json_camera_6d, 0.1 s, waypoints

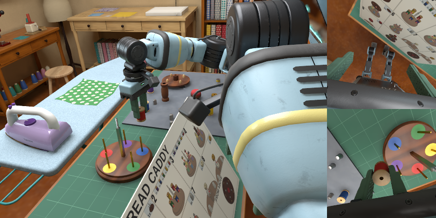R -76 9 857, 7 86 51, -53 47 -71, 30. L 123 96 391, 7 85 52, -10 -51 86, 110. Base. Camera 592, -7 -85 -52
{"right": {"position": [-0.076, 0.009, 0.857], "rotation": [0.843, 0.221, -0.490, -0.533, 0.467, -0.706], "gripper": 0.030}, "left": {"position": [0.123, 0.096, 0.391], "rotation": [-0.993, 0.111, -0.050, -0.100, -0.508, 0.855], "gripper": 0.110}, "base": [0.000, 0.000, 0.000]}

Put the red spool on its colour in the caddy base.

{"right": {"position": [-0.186, 0.032, 0.817], "rotation": [0.697, 0.331, -0.636, -0.714, 0.401, -0.574], "gripper": 0.026}, "left": {"position": [0.123, 0.096, 0.391], "rotation": [-0.993, 0.111, -0.049, -0.100, -0.509, 0.855], "gripper": 0.110}, "base": [0.000, 0.000, -0.001]}
